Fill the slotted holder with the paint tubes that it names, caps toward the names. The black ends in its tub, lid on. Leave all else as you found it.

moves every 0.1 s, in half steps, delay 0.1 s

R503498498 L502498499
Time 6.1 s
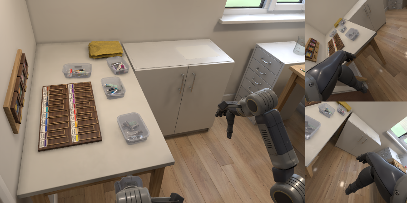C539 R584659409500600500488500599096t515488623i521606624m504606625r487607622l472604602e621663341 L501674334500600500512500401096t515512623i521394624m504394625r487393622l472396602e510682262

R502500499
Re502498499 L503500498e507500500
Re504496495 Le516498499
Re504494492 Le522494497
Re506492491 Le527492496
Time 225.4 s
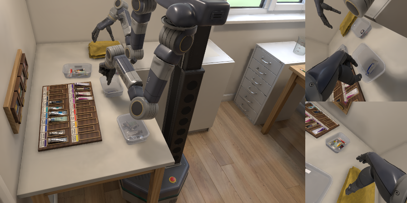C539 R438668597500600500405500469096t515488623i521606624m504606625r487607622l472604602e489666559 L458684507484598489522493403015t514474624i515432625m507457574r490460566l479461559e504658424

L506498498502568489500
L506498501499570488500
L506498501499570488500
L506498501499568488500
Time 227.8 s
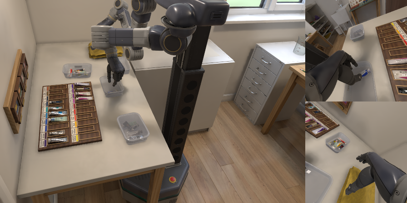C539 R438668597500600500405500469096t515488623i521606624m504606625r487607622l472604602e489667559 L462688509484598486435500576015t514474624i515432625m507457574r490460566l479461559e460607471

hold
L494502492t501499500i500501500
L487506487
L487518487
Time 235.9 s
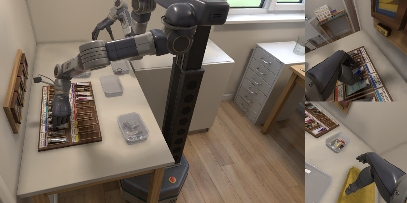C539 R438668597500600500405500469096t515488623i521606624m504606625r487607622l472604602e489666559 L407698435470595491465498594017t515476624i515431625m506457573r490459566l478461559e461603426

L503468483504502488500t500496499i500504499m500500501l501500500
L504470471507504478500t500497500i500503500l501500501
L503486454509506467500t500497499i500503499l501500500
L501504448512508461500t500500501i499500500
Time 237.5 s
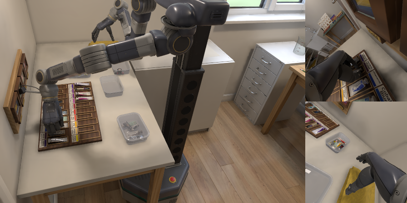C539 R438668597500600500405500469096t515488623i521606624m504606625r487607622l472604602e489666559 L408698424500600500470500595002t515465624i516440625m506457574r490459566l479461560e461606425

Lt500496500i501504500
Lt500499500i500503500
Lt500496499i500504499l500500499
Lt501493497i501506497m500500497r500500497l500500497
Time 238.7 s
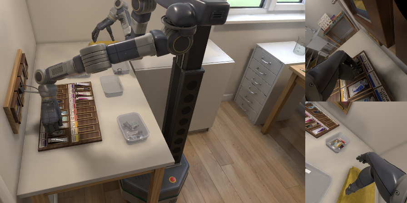C539 R439668597500600500405500469096t515488623i521606624m504606625r487607622l472604602e489666559 L408698423500600500470500595000t514458624i516446624m506457568r490460560l478460555e461606425

Lt501513501i499489501m500502504r500500506
Lt501513501i499489501m500501504l500501503
Lt500508500
Ll500500502
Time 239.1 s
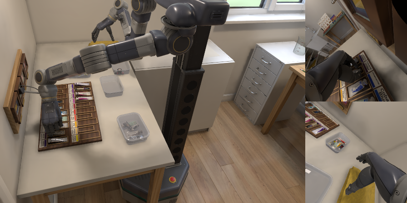C539 R438668597500600500405500469096t515488623i521606624m504606625r487607622l472604602e489666559 L407698423500600500470500595009t515471624i516436625m506458572r490460565l479461558e461606425

Lm500499501
hold
Lm500499501
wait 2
L502490499
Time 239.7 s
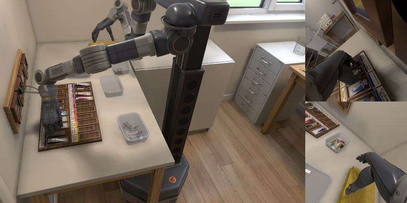C539 R438668597500600500405500469096t515488623i521606624m504606625r487607622l472604602e489666559 L407698423500600500470500595012t515473624i515434625m507457574r490460566l479461560e461606425

L504482499500502500500t500496500i500503500
L510484500500504500500t500495500i500504500
L517492500500506500500
L521498503500506500500t500496500i500504500
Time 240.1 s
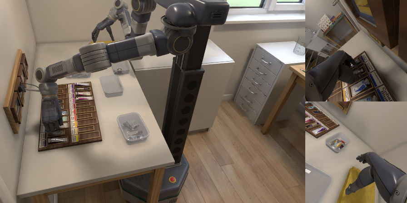C539 R438668597500600500405500469096t515488623i521606624m504606625r487607622l472604602e489666559 L409696424500600500473500596007t515468624i516437625m507457574r490460566l479461560e462603423

L524502503500506500500t500496500i500504500
L518504502500506500500i500504500
L511504502500504500500t500496500i501504500
L506506501t500496500i501504500
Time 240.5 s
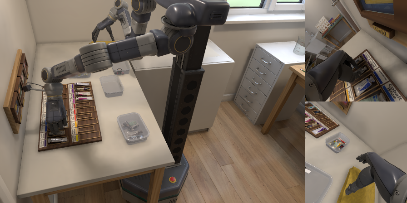C539 R439668597500600500405500469096t515488623i521606624m504606625r487607622l472604602e489666559 L412696424500600500477500597000t515464624i516442625m507457574r490460566l479461560e463602420

L504508499t500496500i501504500
L502506499t499496500i500504500
L502506499t500496500i500504500
L500504500501498502500t500496500i500504500
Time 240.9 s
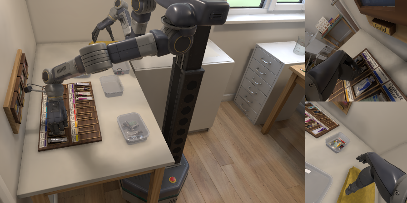C539 R438668597500600500405500469096t515488623i521606624m504606625r487607622l472604602e489666559 L412698424500600500477500597000t515460624i516446626m507457574r490460566l479461560e463603420

L498500501500494500500t501496499i501504499m500500499l500500499
L497502502500490500500t501495498i501506498m500500497r500500497l500500497
L497502502500488500500t501493498i501507498
L498502501i501507498m500500497r500500497
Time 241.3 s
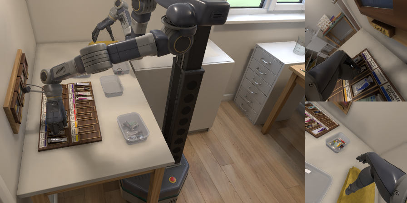C539 R439668597500600500405500469096t515488623i521606624m504606625r487607622l472604602e489666559 L411698425500600500470500595000t515459624i516447626m507457572r490460564l478461557e462605423

L500500500m500500497r500500497l501499498
L502490499m500500497l501499498
L502476499501502502500m500500497r500499498l501499498
L502458499r500499498l500499498
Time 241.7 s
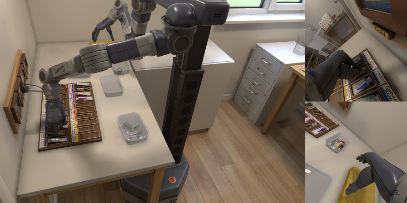C539 R438668597500600500405500469096t515488623i521606624m504606625r487607622l472604602e489666559 L411696425500600500470500595000t515458625i517448626m507457568r490459561l479460555e462603422

L504450499m500499498
L504464499i501507498l500500499
hold
hold
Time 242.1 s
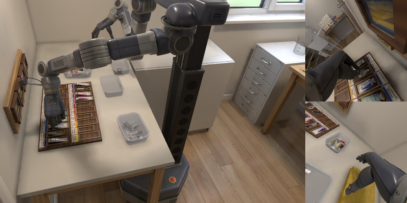C539 R439668597500600500405500469096t515488623i521606624m504606625r487607622l472604602e489666559 L411689425499600500470500596000t515458625i517448626m507456566r490459559l479459554e463598419

Li501506498
Lt501495498i501505498m500500501r500500501l500500501
Li501504499m500501502
Lt500497499i500501500m500501503r500500503l500501503
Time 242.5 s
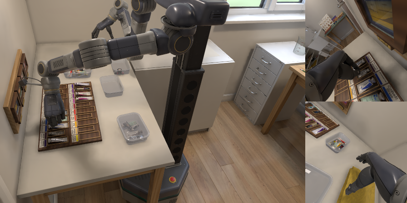C539 R438668597500600500405500469096t515488623i521606624m504606625r487607622l472604602e489666559 L411689425500600500470500595000t515460625i517450625m507456567r490459560l479459554e463598420

Li500499500m500501504r500501504l500501503
Lt500493498i500504498m500500503r500500503
Li501505498m500500501r499500500l501500500
Lt500497499i500499500l501500500
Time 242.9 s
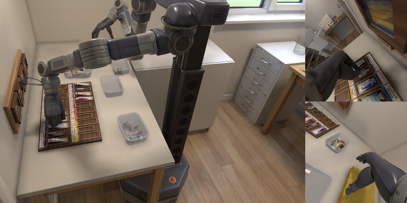C539 R438668597500600500405500469096t515488623i521606624m504606625r487607622l472604602e489666559 L411689425500600500470500595000t514461625i517450625m507457571r490459563l479460557e463598420

Lt501498499m500500501r500500501l500500501
Lm500500502r500500502l500500502
Lm500500503r500500502
Lt500496499r500500502
Li500499500
hold
hold
hold
Li500498500
Ll500501501
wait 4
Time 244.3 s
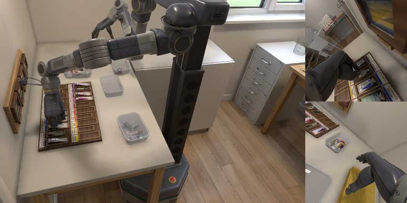C539 R438668597500600500405500469096t515488623i521606624m504606625r487607622l472604602e489666559 L411689425500600500470500595000t514461625i518450625m507457574r490459565l479461559e463598420

Lt501497499
hold
hold
hold
Lt500496499i500499500
Ll501500499
hold
Lt500497499
Li500498500
hold
hold
Li500499500r500500499
hold
Lm500500499
hold
hold
hold
hold
hold
hold
hold
hold
hold
hold
hold
hold
hold
hold
hold
Li500498500
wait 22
Rm500499500
Ri498500500m500488501r500494501l500499500
Ri496500500m500457488r500467498l502482507
Ri495500500m501442464r502438474l505451500
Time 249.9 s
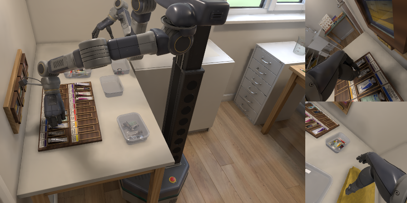C539 R438668597500600500405500469096t515488623i520606624m504598626r487602622l472603603e489666559 L411689425500600500470500595000t514461625i518450625m507457573r490459565l479461559e463598420

Rm502457455r502445453l507438474
Ri498500500m502481466r503470452l505457455
Rl503485459
Rm500498493l500499480
